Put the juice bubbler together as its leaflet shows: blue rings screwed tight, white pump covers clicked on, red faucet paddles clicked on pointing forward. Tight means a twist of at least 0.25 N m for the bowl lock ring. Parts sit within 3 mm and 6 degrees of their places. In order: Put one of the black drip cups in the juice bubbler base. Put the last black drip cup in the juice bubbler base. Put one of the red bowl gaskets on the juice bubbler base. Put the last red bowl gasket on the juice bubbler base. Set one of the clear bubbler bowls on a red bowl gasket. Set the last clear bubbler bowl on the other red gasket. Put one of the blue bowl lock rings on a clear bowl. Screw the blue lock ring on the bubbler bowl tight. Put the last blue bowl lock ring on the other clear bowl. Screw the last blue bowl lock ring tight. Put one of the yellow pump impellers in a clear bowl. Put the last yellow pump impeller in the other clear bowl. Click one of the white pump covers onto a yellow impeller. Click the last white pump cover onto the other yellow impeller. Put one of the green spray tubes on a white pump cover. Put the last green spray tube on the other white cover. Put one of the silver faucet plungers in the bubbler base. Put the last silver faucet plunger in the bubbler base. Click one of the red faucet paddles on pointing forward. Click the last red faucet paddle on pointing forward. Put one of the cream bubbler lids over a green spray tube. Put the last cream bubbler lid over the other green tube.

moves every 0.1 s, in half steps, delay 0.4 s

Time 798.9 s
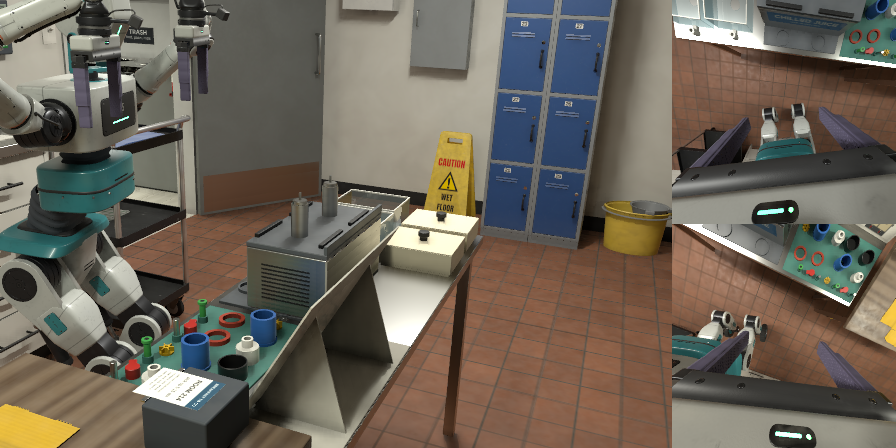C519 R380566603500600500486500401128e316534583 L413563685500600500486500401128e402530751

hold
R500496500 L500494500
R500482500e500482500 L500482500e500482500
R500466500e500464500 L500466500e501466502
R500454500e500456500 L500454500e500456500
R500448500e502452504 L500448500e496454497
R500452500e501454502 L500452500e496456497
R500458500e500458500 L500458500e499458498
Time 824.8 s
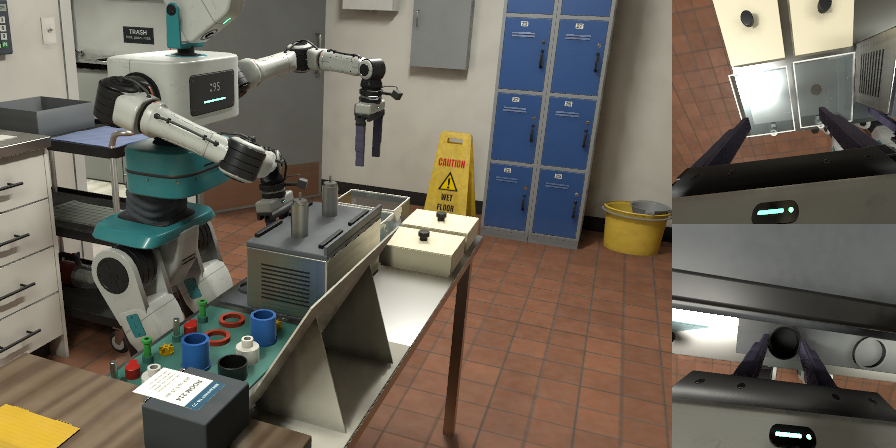C519 R472668669516598493460500408055e454584601 L530615739500600500460500408128e477545792

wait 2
R500472500
R498446496500502500506
R489446481500506500500
R478458459500508500500
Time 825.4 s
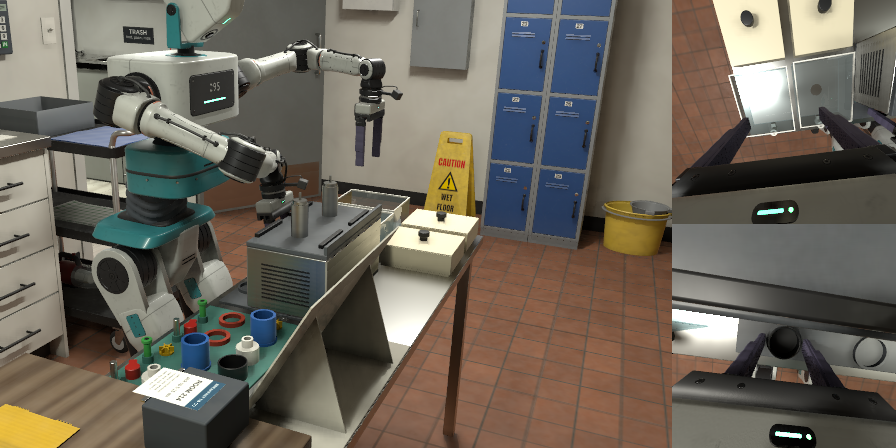C519 R472668669515599493460500408069e453584601 L530615739500600500460500408128e477545792

R464476428500512500500e479480433
R452490401498514501500e463484411
R447498388498516501500e447488399
R446500382498518501500e433486396
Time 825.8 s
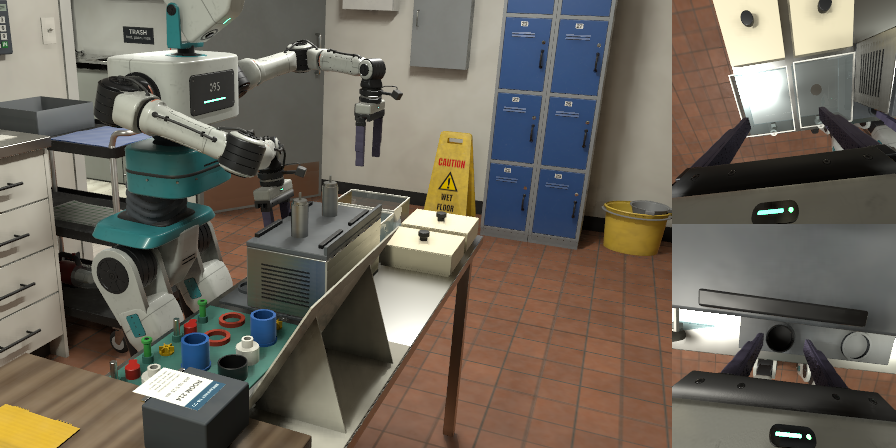C519 R470658664516599493457501410075e453579595 L530615739500600500460500408128e477545792

R448498381498520501500e420482397
R447498379498520501500e404480400
R447498379498520501500e390478408
R448498381498522501500e379472418
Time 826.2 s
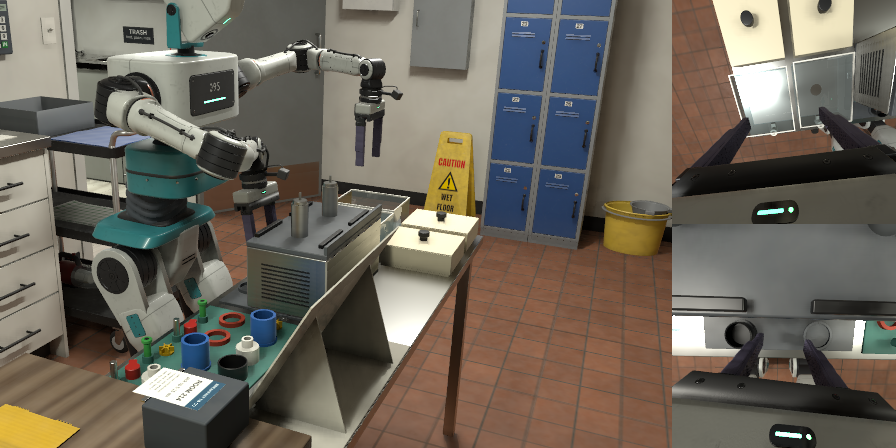C519 R457656637515598491445501416075e442576573 L530615739500600500460500408128e477545792

R448498381498522501500e365468430
R448498381498522501500e352468445
R462498377498520501500e351466463
R478498374498520501500
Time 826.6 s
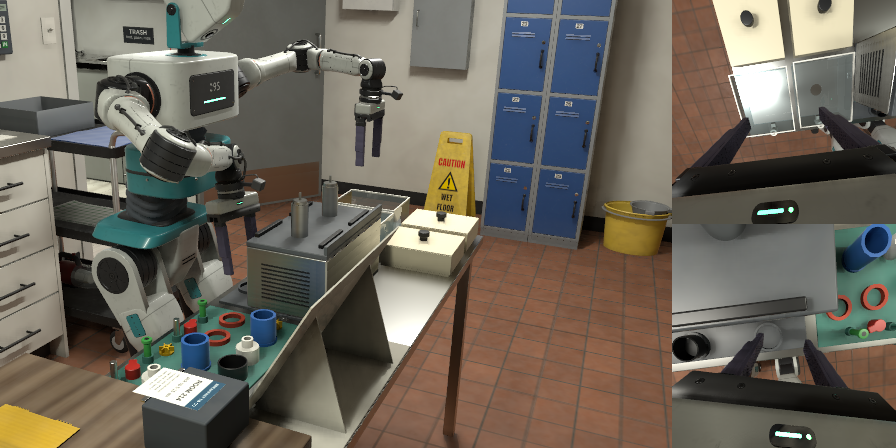C519 R447656614514598489434501425075e417571552 L530615739500600500460500408128e477545792

R504494374498522501500
R526492375498522501500
R538492377497520499500
R540494376497520499500
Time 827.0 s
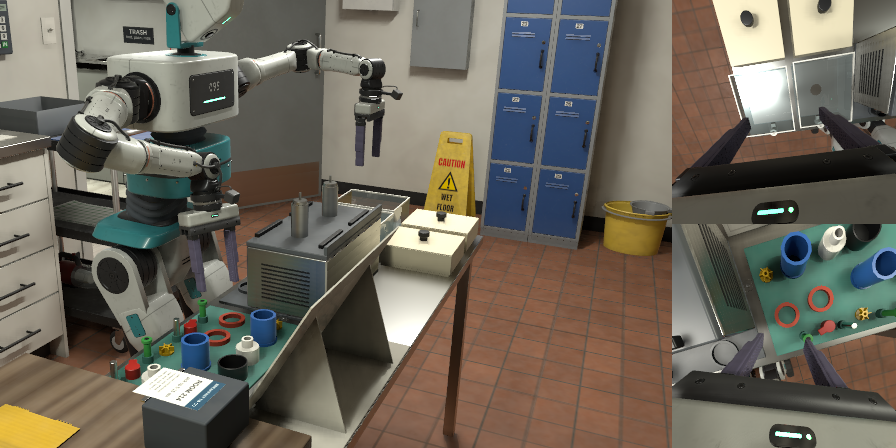C519 R439655587512598487423501436075e384564543 L530615739500600500460500408128e477545792

R540492376498520501500
R540492378498518501500
R537494386497516499500e523492497
R533496396497514499500
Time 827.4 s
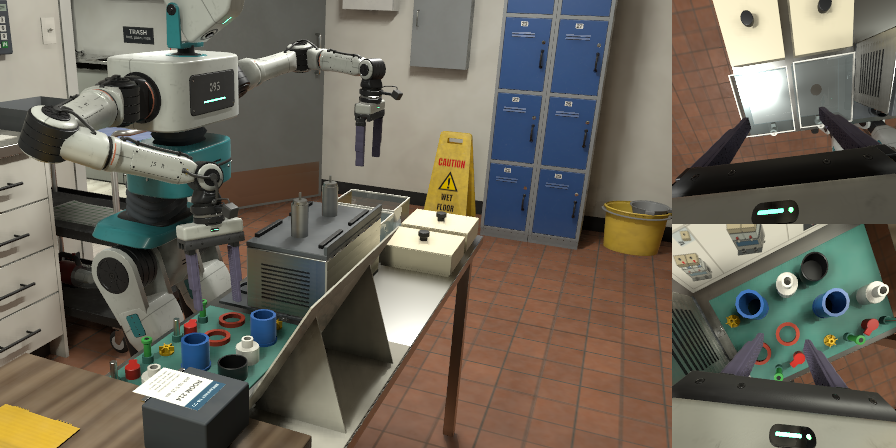C519 R446654560510598484414500449075e375561543 L530615739500600500460500408128e477545792

R525502422497510499500
R516512452497506499500
R507512477
R501508493
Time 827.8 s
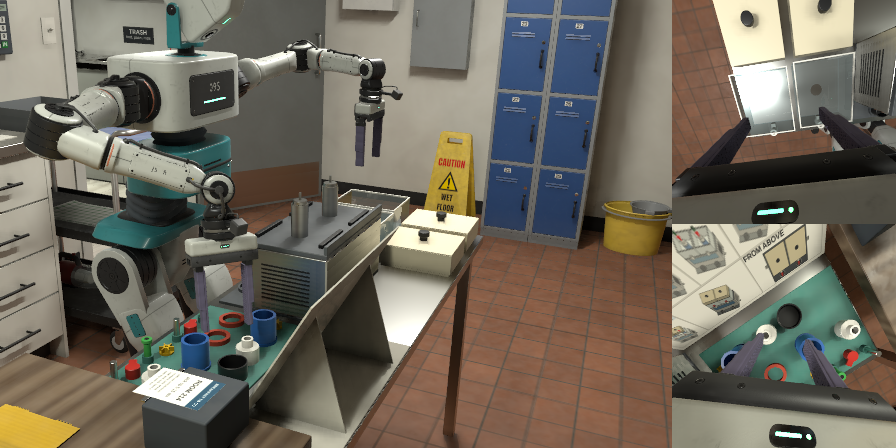C519 R455652532507598483408500461075e379560543 L530615739500600500460500408128e477545792

hold
R500502500
hold
hold
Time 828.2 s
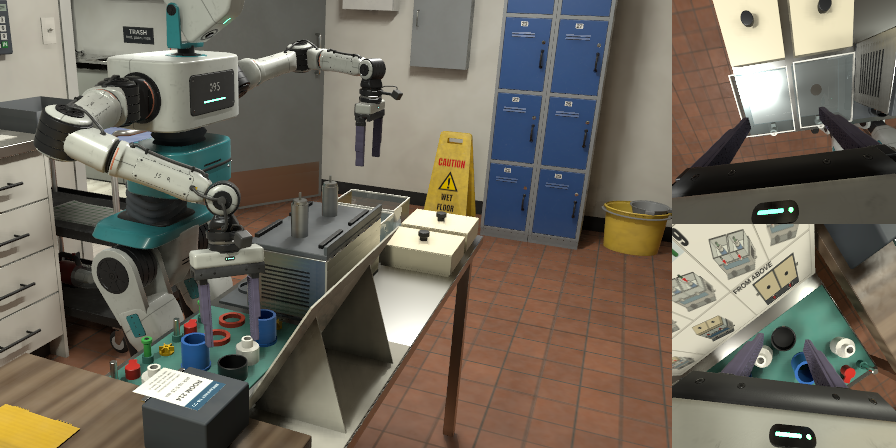C519 R457654528507598482407500463075e382561543 L530615739500600500460500408128e477545792

R501518502
R499536503
R498550501500502500500
R500556500502502499500
R502544499
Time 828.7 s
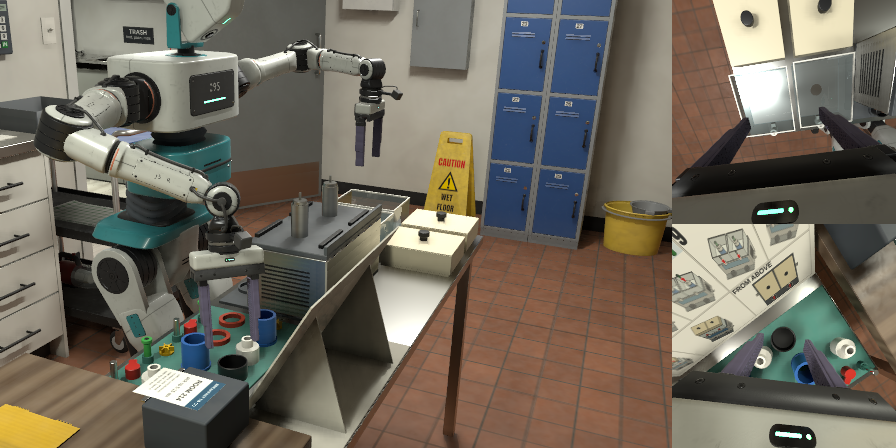C519 R457657528507598482407500463075e383561543 L530615739500600500460500408128e477545792

R500528500
R500514500
R500506500
R500502500
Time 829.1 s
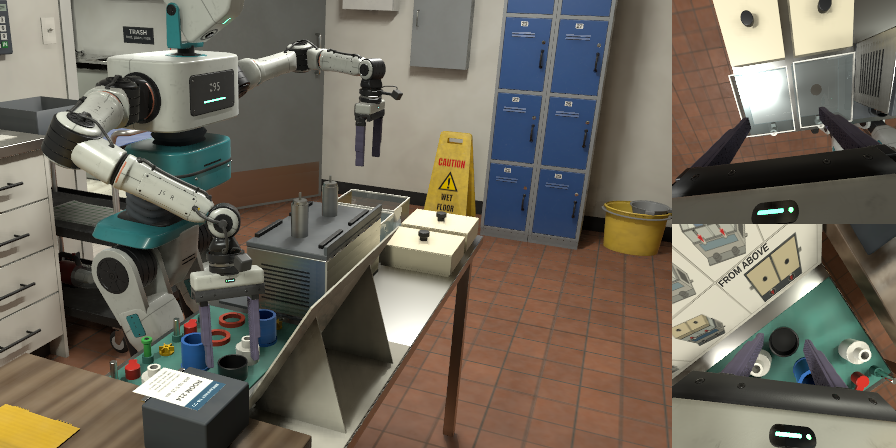C519 R457667528507598483407500464075e386564543 L530615739500600500460500408128e477545792

hold
R500500500500500500465
hold
hold
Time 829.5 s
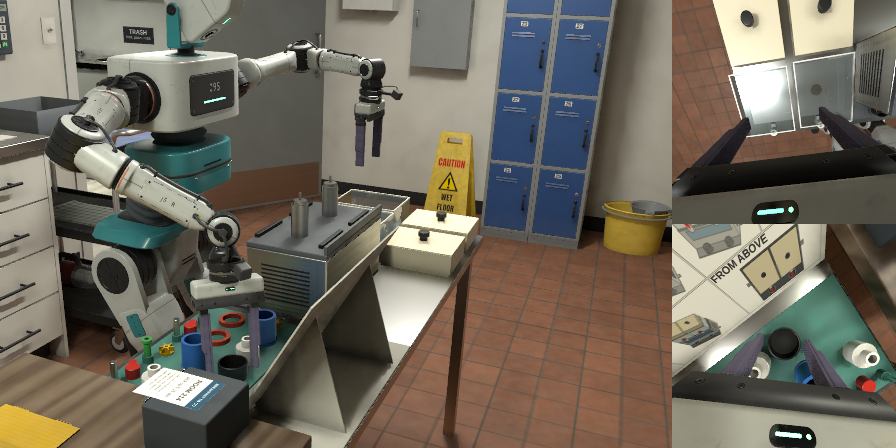C519 R457669528507598483407500464075e387565543 L530615739500600500460500408128e477545792

hold
hold
hold
hold
hold
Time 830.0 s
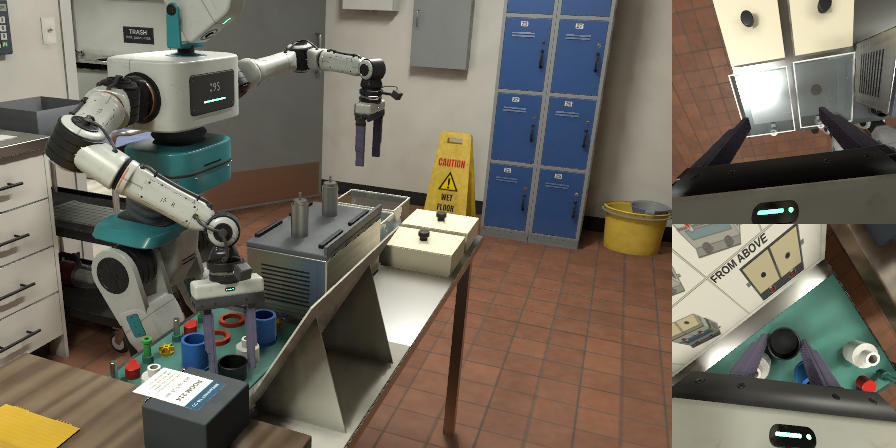C519 R457669528507598483407500464056e387565543 L530615739500600500460500408128e477545792

R501474502500496500500
R499446507500492500500
R493422525500488500500e466470497
R485414546501484502500
R477428573501480502500
R471454598501478502500
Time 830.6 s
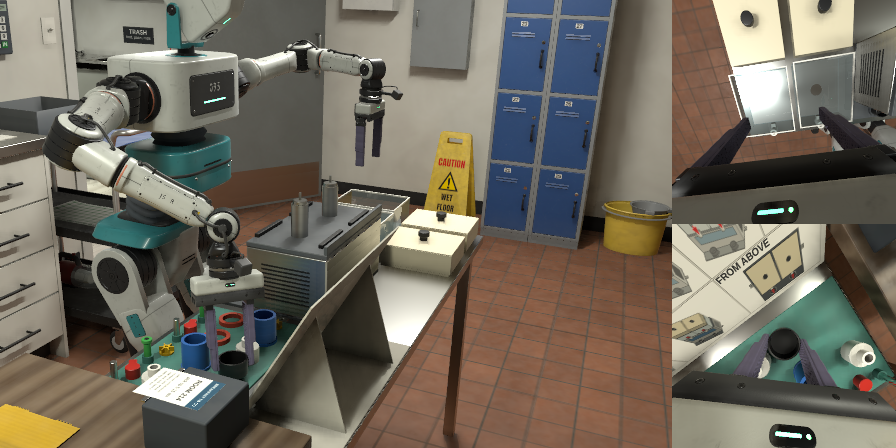C519 R457663529508598483408501461055e384563543 L530615739500600500460500408128e477545792

R466482613501476502500
R466502617501476502500
R464514618500474500500
R466520617503474501500
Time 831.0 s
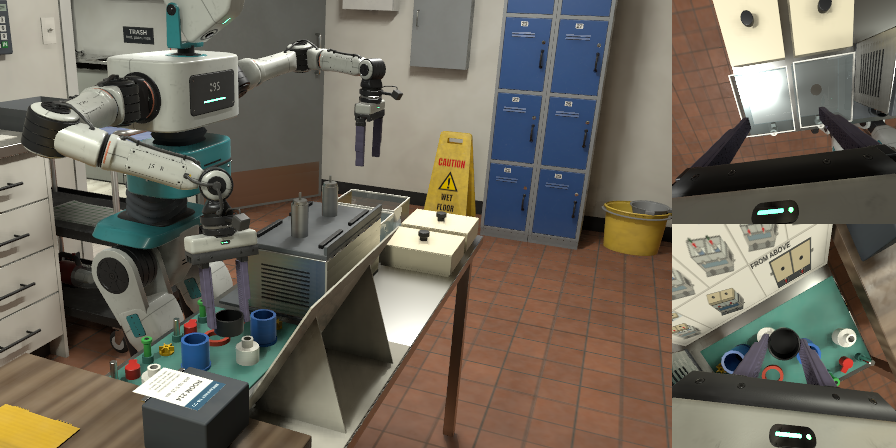C519 R452648544510598484415500448055e374559543 L530615739500600500460500408128e477545792

R471522619503474501500e535506496
R479524621503474501500e562512497
R494522621502474499500e590518500
R505520620502474499500
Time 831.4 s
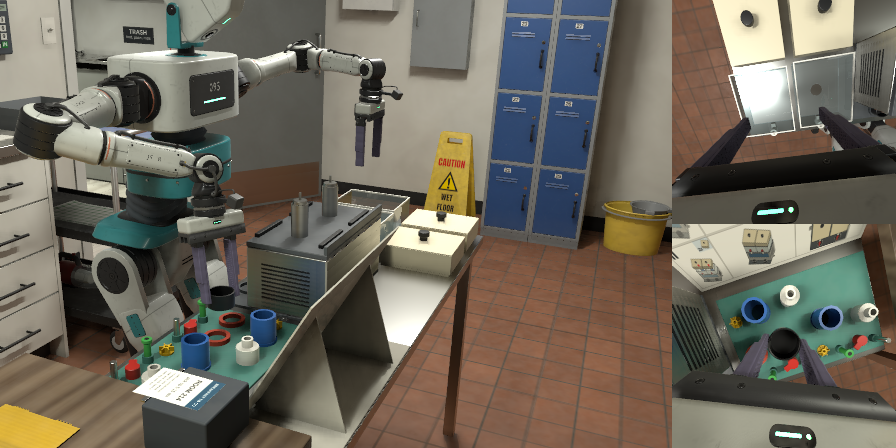C519 R444650569513598485426500432055e374561543 L530615739500600500460500408128e477545792

R521520618501476502500
R537520615501476502500
R546516611502478499500e636532556
R546512604502480499500e619526564
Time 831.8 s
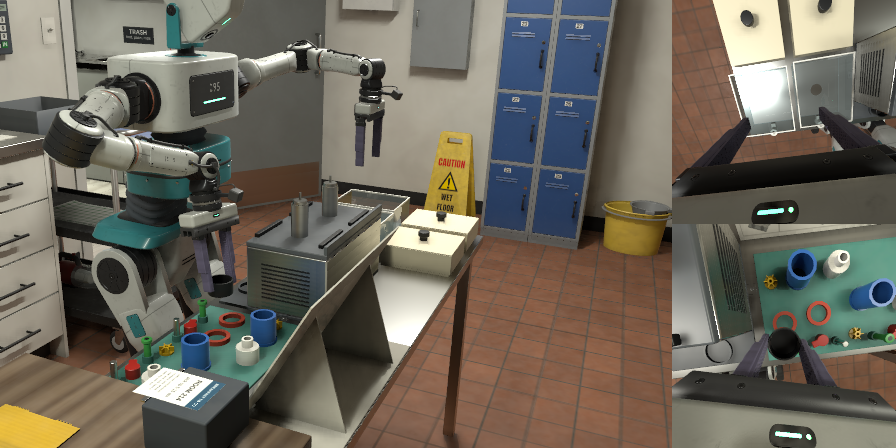C519 R442655596516598489441500419055e393565544 L530615739500600500460500408128e477545792

R538514582502484499500e586522556
R529518557502488499500
R516524528
R506528508
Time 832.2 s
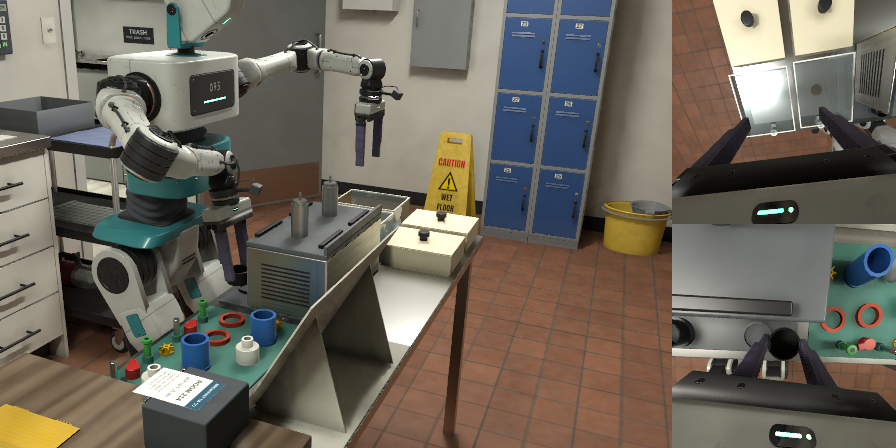C519 R451658620516598491455499411055e423572556 L530615739500600501460500408128e477545792

R502520499
R500510500
hold
hold
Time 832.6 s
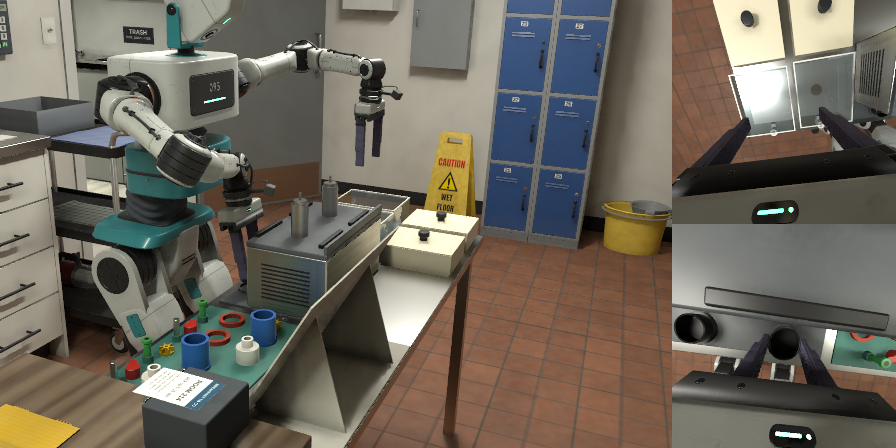C519 R455663628517598493460500408055e430577562 L530615739500600500460500408128e477545792

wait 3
R500502500501498502500
R497506499503498507500
R497508499504500509500
R500508500503502507500
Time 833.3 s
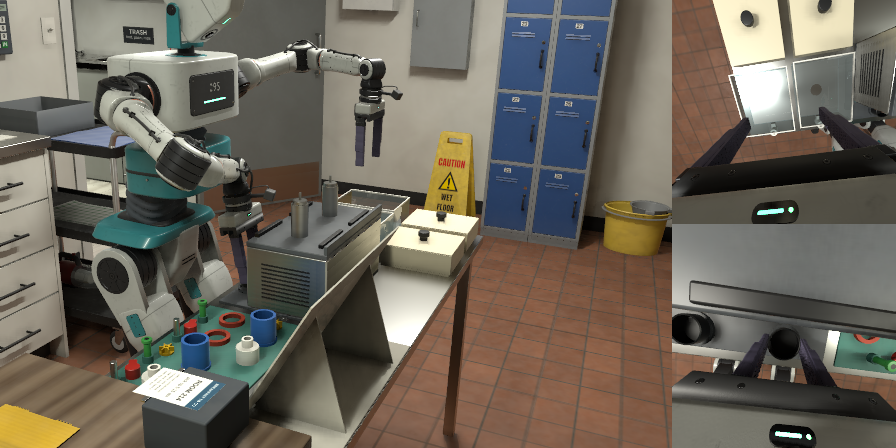C519 R455665628517598493460500408055e430578562 L530615739500600500460500408128e477545792

R500508500
R502506499501500502500
R502504499
R502504499
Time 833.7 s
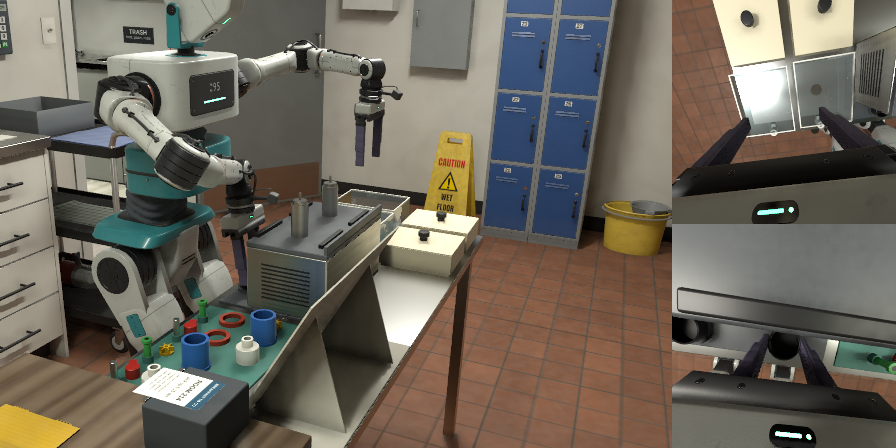C519 R455667628512599495460500408055e430578562 L530615739500600500460500408128e477545792

R500506500498500496500
R498508501496500491500
R498506501496500491500
hold
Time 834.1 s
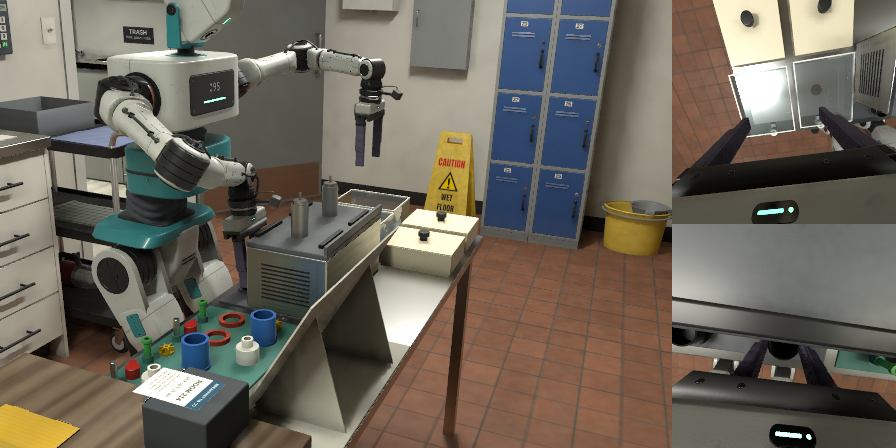C519 R455667628511599496460500408055e430578562 L530615739500600500460500408128e477545792

hold
R498502501501500502515
R498502501500500500514
hold
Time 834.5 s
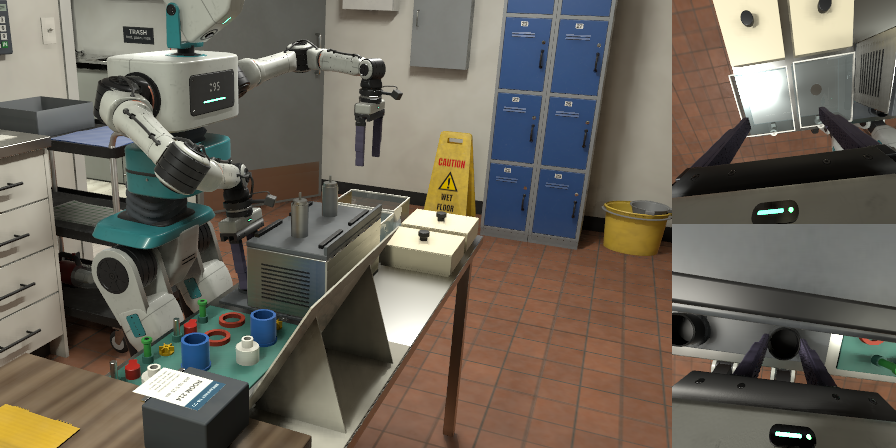C519 R455668628517598493460500408055e430580562 L530615739500600500460500408128e477545792

hold
hold
hold
hold
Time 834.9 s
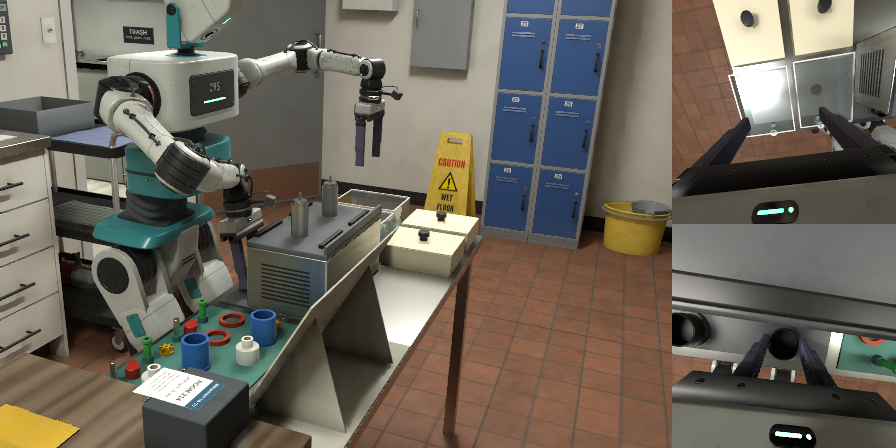C519 R455668628517598493460500408066e430580562 L530615739500600500460500408128e477545792

hold
R502476499
R499452498501500502506e502468490
R492446486501504502500e492462482
R483452470502508504500
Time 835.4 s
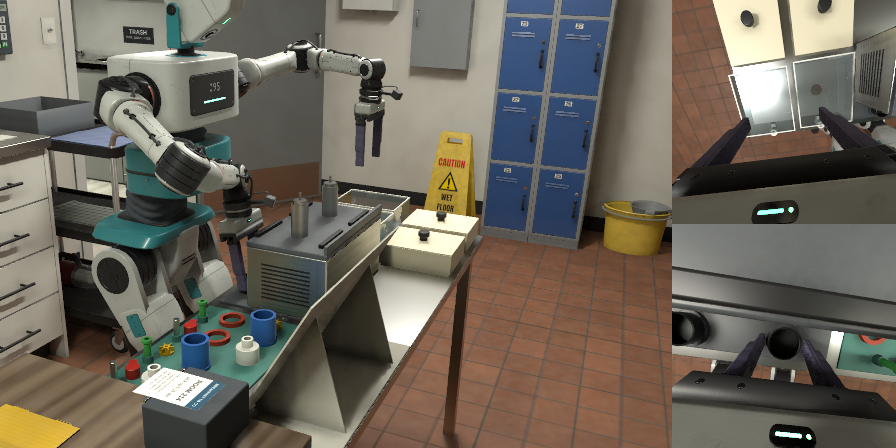C519 R455668628516598493460500408069e430580562 L530615739500600500460500408128e477545792

R470470446502510505500
R461488421502514505500
R453494403503518507500
R455494393504518509500e368464448
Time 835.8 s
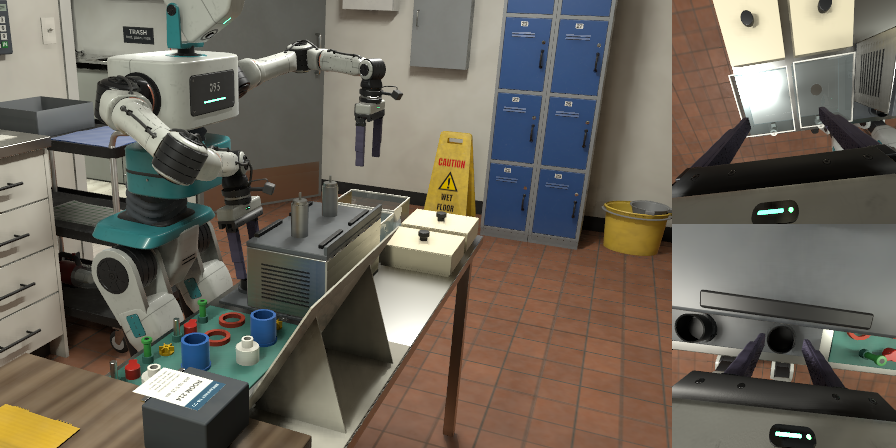C519 R452657624514599494457501410075e427573558 L530615739500600500460500408128e477545792

R467492390504520509500e370464463
R479490387503520507500e385468481
R493488385503520507500
R505488387505520507500
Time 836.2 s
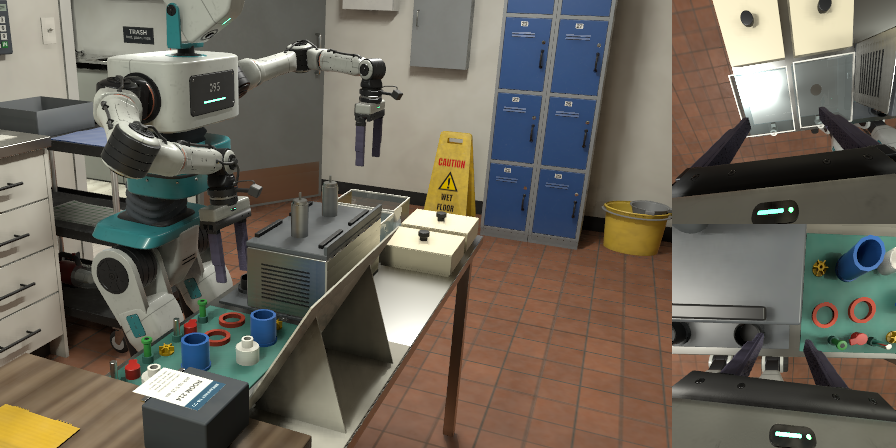C519 R443655602508600496445501416075e402566546 L530615739500600500460500408128e477545792

R508490394505516507500
R509494406502514505500
R507502431502510504500
R504510459501506502500
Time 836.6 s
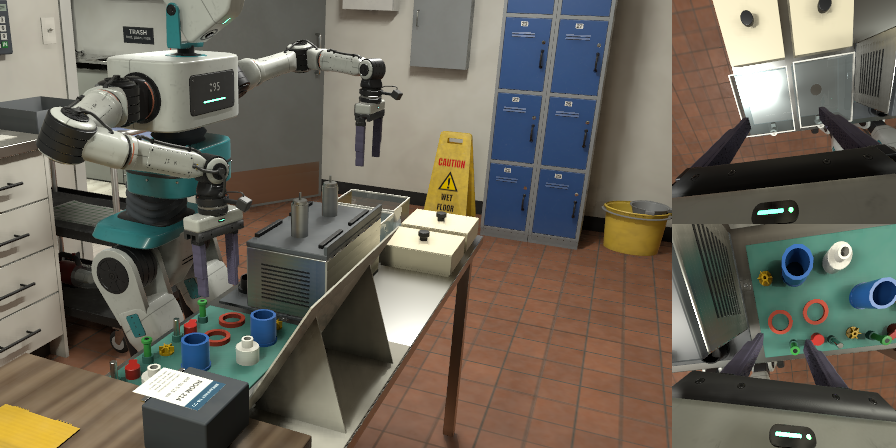C519 R442653577503600499433501426075e380561543 L530615739500600500460500408128e477545792

R500512480
R501508493498502501500
hold
hold
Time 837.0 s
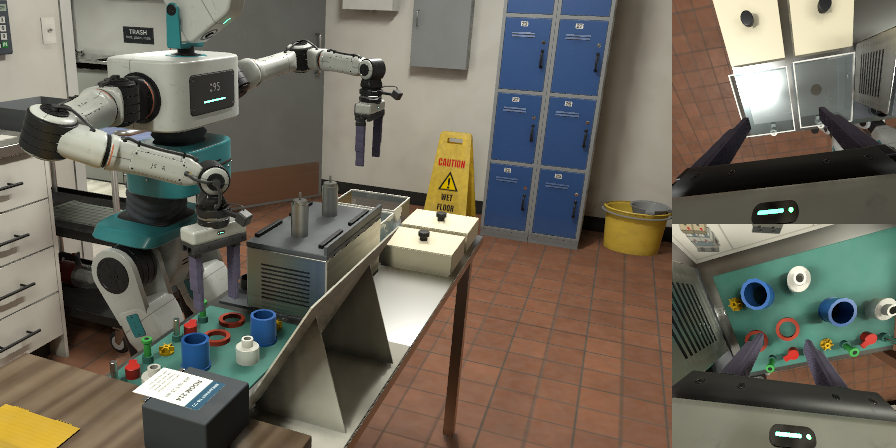C519 R443654564500600501429501430075e375561543 L530615739500600500460500408128e477545792

hold
R498520501
R498544501
R500560500
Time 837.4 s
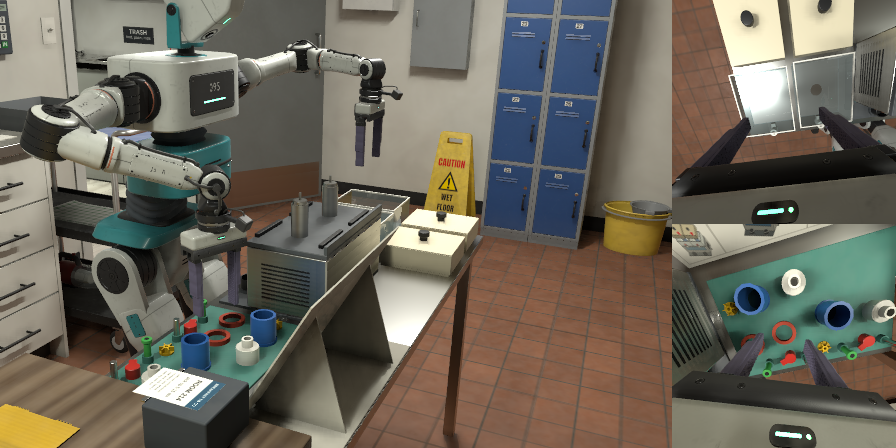C519 R444654563500600500428500430075e376561543 L530615739500600500460500408128e477545792

R500564500
R497554499e524510500
R498536501
R502518499
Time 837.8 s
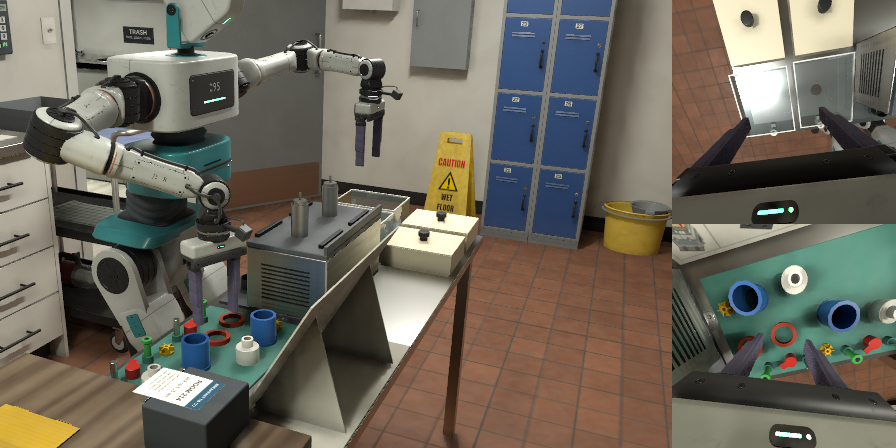C519 R444664563500600500428500430075e379563543 L530615739500600500460500408128e477545792

R500510500
R500504500
hold
R500500500500500500465
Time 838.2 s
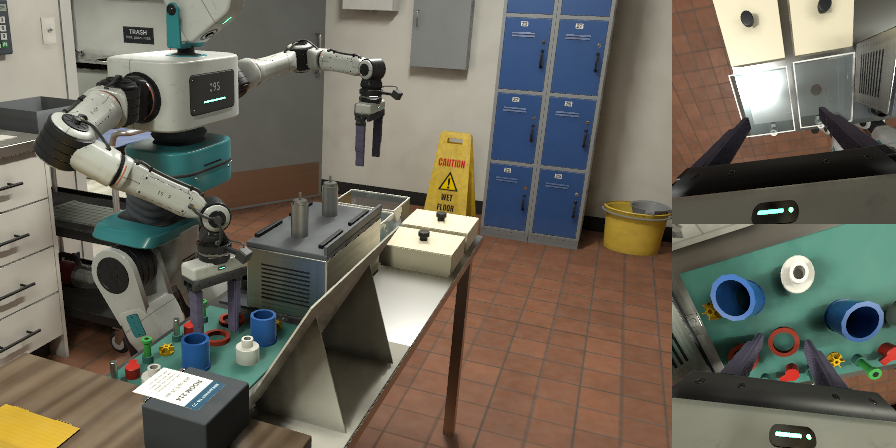C519 R443671564500600500428500430075e382565543 L530615739500600500460500408128e477545792

hold
hold
hold
hold
hold
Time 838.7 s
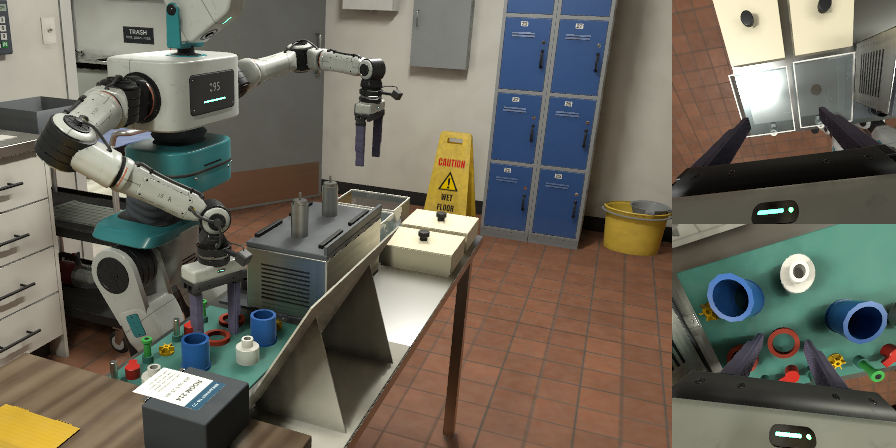C519 R443672564500600500428500430058e383565543 L530615739500600500460500408128e477545792

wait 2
R500472500500498500500
R499440503
R499410507500496500500
R500388515501492502500
R500382530501490502500
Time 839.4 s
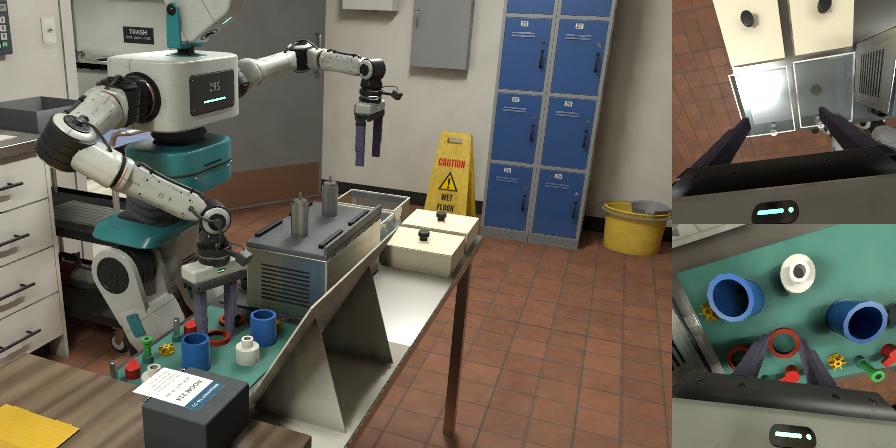C519 R443671564500600500428500430056e382564543 L530615739500600500460500408128e477545792

R499386548499490503500
R499402572499490503500
R501422593501490502500e543472499
R516440607503490501500
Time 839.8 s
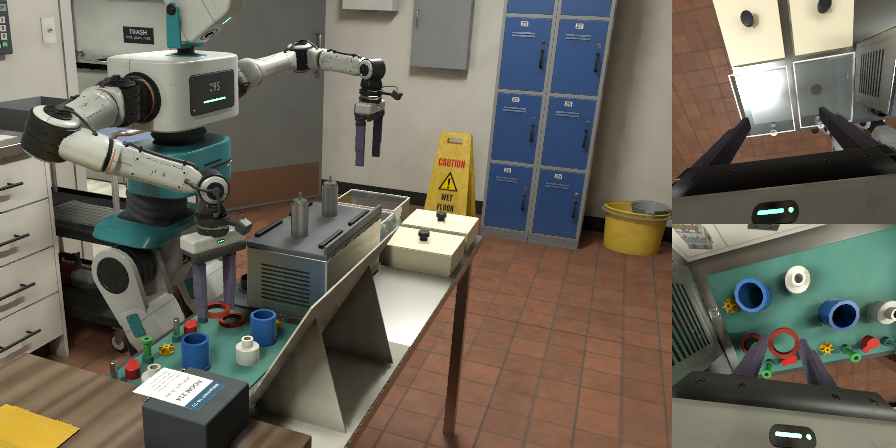C519 R443647567501600500432501426056e374559543 L530615739500600500460500408128e477545792

R534452612503490501500
R550456609501490502500
R561458604500488500500
R570458600502488499500e628464544
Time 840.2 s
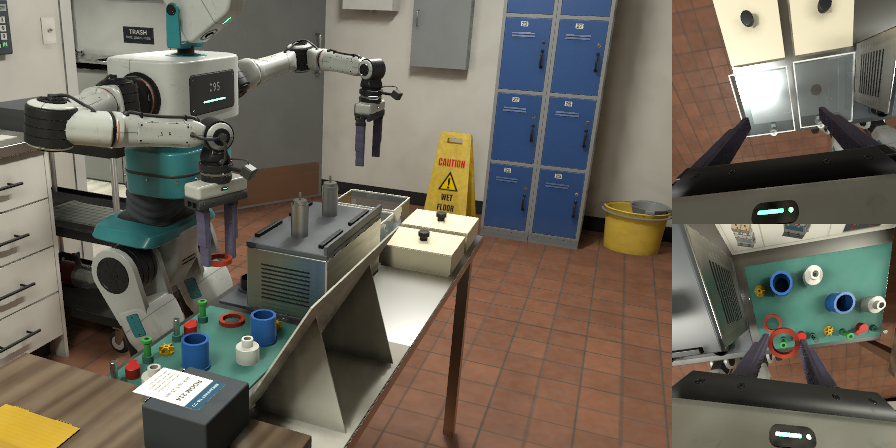C519 R445628586501600500438500422056e383554543 L530615739500600500460500408128e477545792

R575458596504490498500e619466557
R579456592502490499500e609468566
R581458591502490499500e599472572
R583458590502490499500e588474577
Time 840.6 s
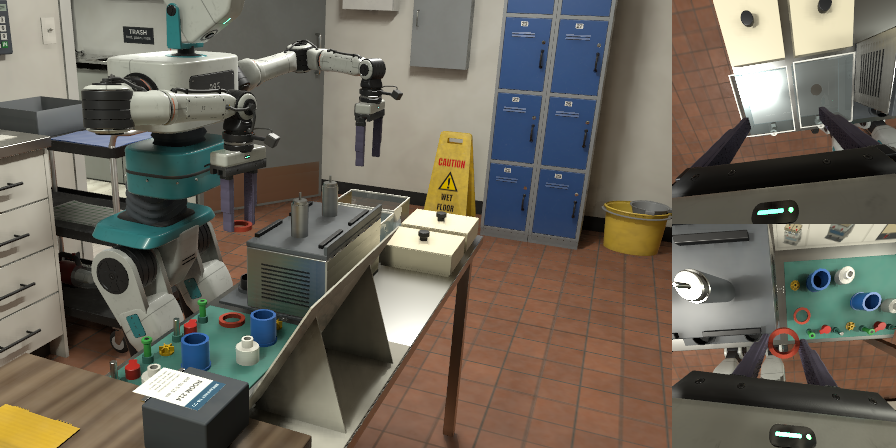C519 R457619609500600499445499417056e412547550 L530615739500600500460500408128e477545792

R583460586501490497500e577478582
R587460584501490497500e568480586
R587460584501490497500
R585466579501492497500
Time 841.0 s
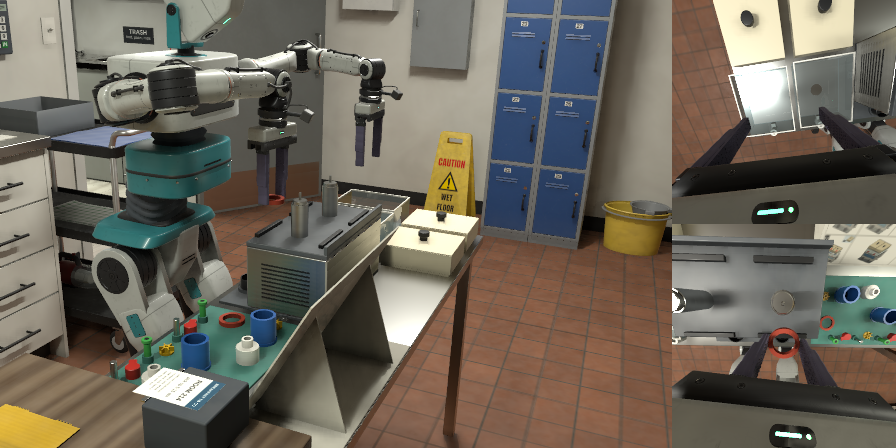C519 R475609629499600500451499413056e435540566 L530615739500600501460500408128e477545792

R577478571501492497500
R557502551501494497500
R538526532
R521538513501498497500
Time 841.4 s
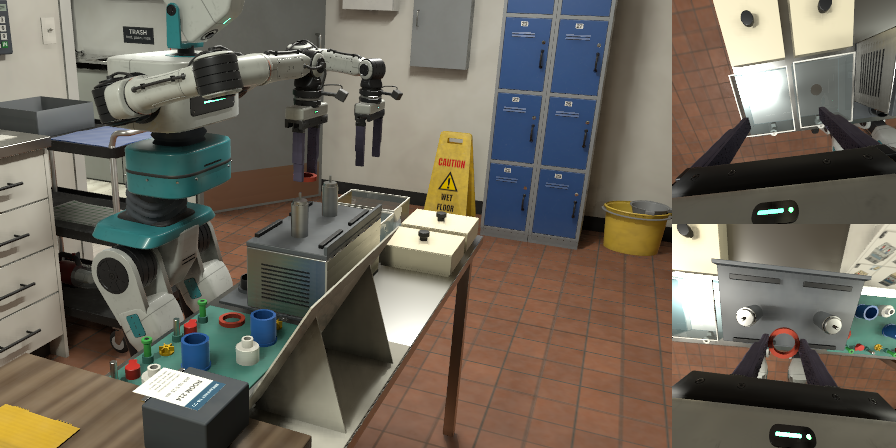C519 R491602646499600500457499410056e450537587 L530615739500600501460500408128e477545792

R508536503
R501526497
R499512498
R499504498
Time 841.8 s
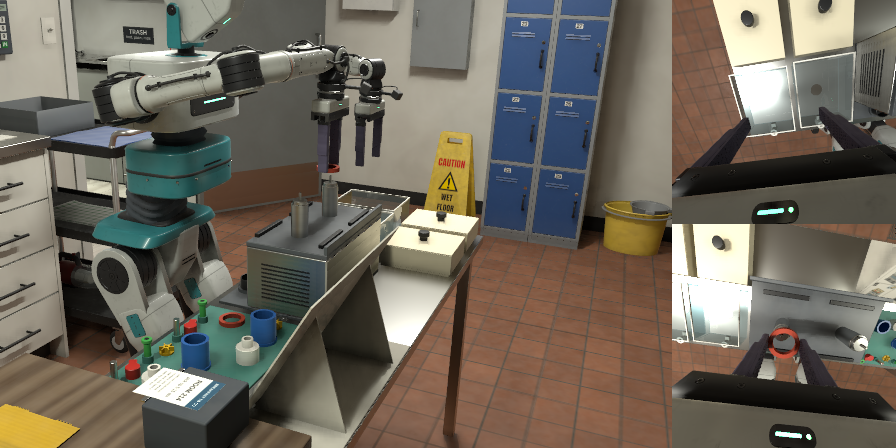C519 R502605656500600500461500408056e455540598 L530615739500600500460500408128e477545792

hold
hold
hold
hold
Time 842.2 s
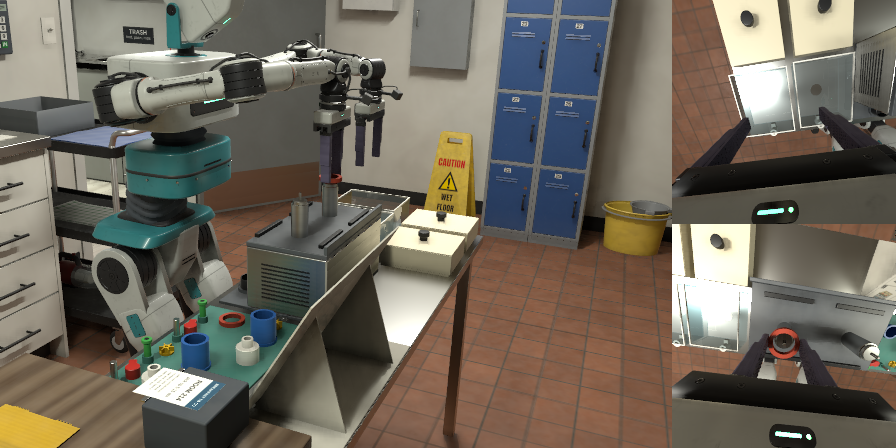C519 R502608656500600500461500408056e455542597 L530615739500600500460500408128e477545792

hold
R501502502
R501506502
R500508500
R499510498
R500510500
R500510500
R500510500e501498502
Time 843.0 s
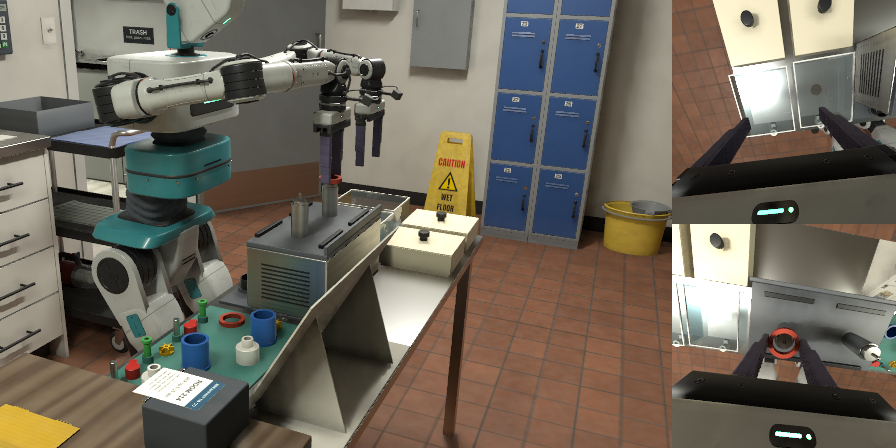C519 R502609656500600500461500408056e455542597 L530615739500600500460500408128e477545792

R500510500
R500508500
R500506500
hold
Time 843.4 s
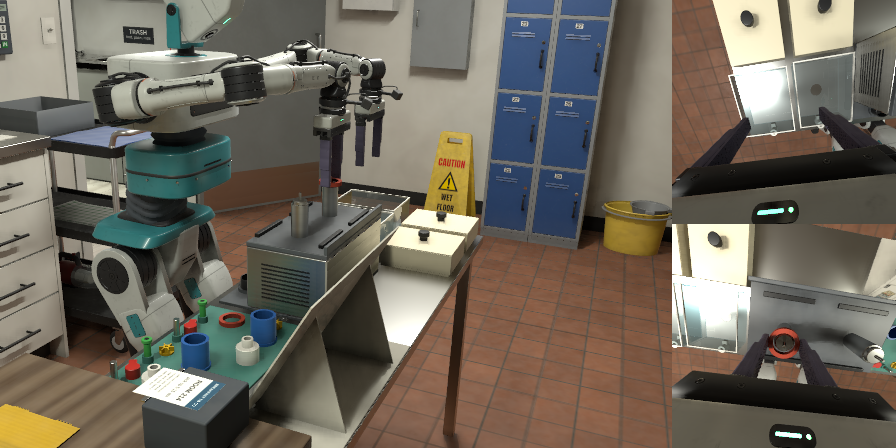C519 R502612656500600500461500408056e455543597 L530615739500600500460500408128e477545792

R500502500
hold
hold
R500520500
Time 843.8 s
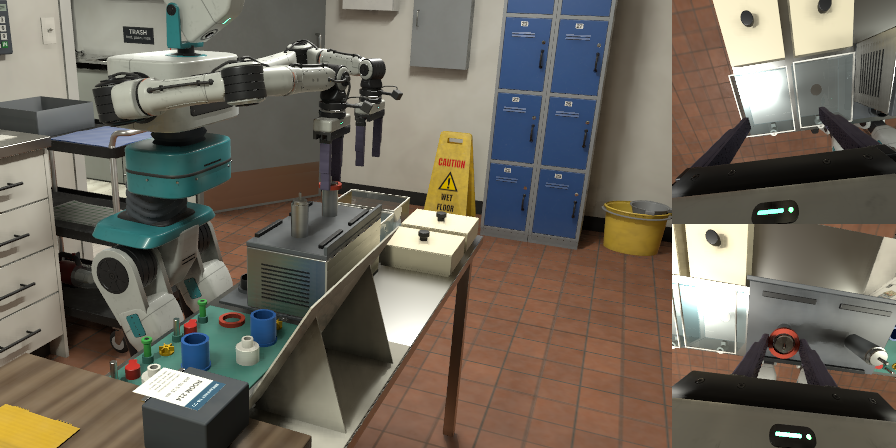C519 R502613656500600500461500408056e455543597 L530615739500600500460500408128e477545792

R500542500
R500558500
R500562500
R500554500
R500542500
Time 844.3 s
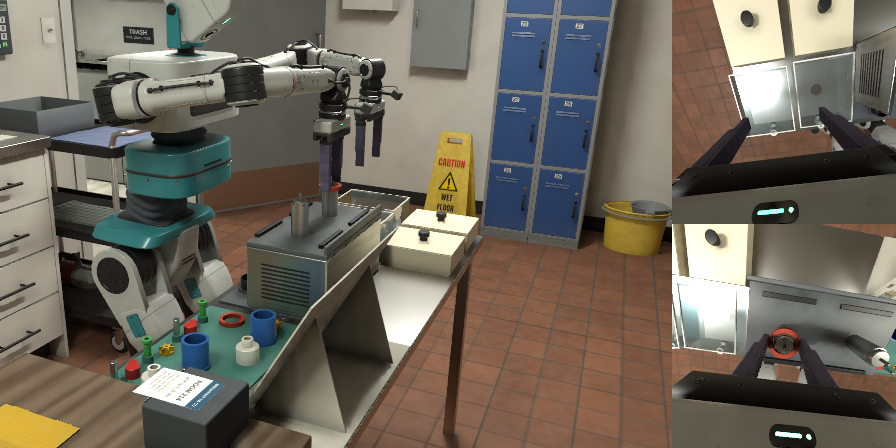C519 R502618656500600500461500408056e456546597 L530615739500600500460500408128e477545792

R500526500e500504500
R502512499e501500502
hold
hold
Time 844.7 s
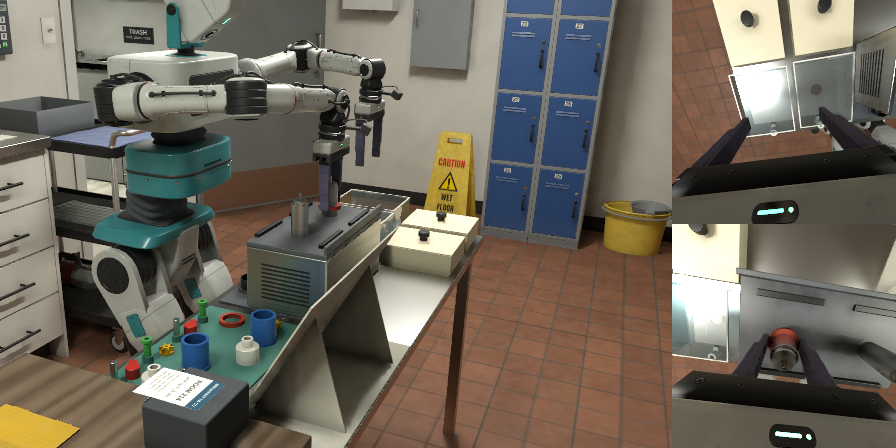C519 R502629656500600500461500408056e457552597 L530615739500600500460500408128e477545792

hold
R500500500500500500515
R500500500500500500514
hold
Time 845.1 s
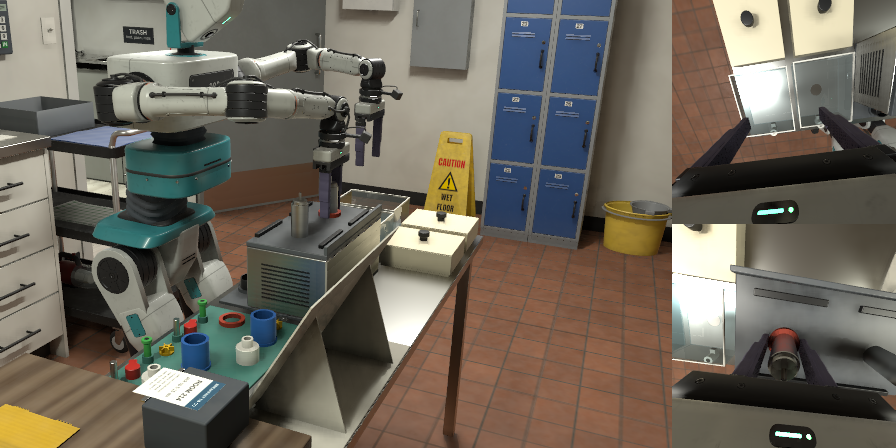C519 R502631656500600500461500408056e457552597 L530615739500600500460500408128e477545792

hold
hold
hold
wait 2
R500472500
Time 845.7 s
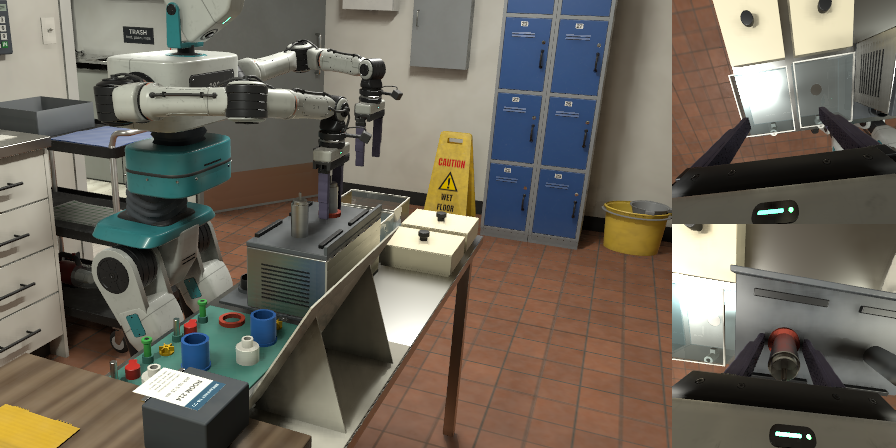C519 R502631656500600500461500408070e457552597 L530615739500600500460500408128e477545792

R500438500500500500505
R500406500
R499386498e490440502
R491382489500490500500e484436494
R481392476500480500500e478446479
R461424450500472500500
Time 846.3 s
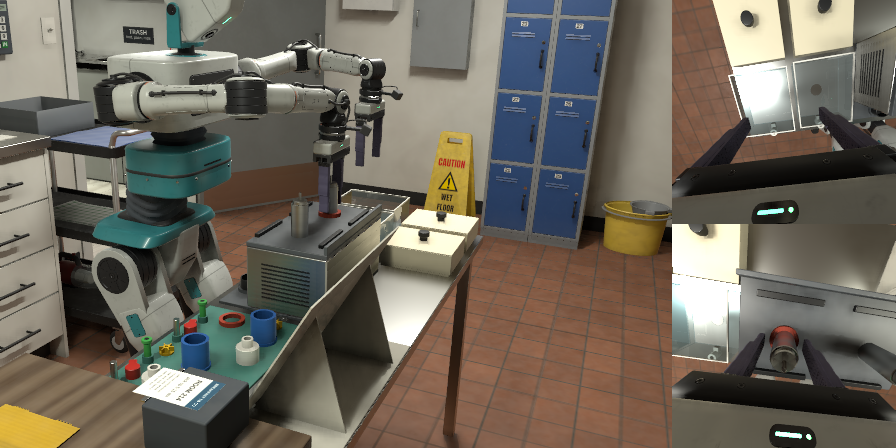C519 R502622656500600500461500408071e456547596 L530615739500600500460500408128e477545792

R442458423498468501500
R431492406499466503500
R426516399501462502500
R423534398499460503500e425526398
